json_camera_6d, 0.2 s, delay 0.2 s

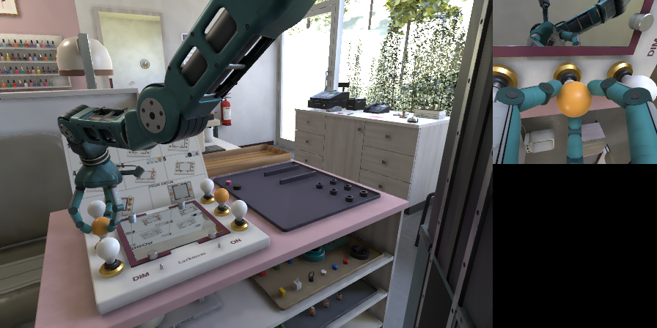R -342 144 666, 4 100 5, 9 5 -99, 39, tips 0 -27 152, 23 13 152, -25 15 152. Base. Camera 427, -2 -95 -30
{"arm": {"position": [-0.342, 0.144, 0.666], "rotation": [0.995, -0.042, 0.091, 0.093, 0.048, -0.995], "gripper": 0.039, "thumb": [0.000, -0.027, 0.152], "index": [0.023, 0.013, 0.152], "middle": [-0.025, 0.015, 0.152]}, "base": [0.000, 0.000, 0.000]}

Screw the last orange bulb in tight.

{"arm": {"position": [-0.340, 0.145, 0.666], "rotation": [0.660, 0.220, -0.718, -0.730, -0.038, -0.683], "gripper": 0.023, "thumb": [0.000, -0.013, 0.147], "index": [0.009, 0.004, 0.145], "middle": [-0.009, 0.005, 0.145]}, "base": [0.000, 0.000, 0.000]}
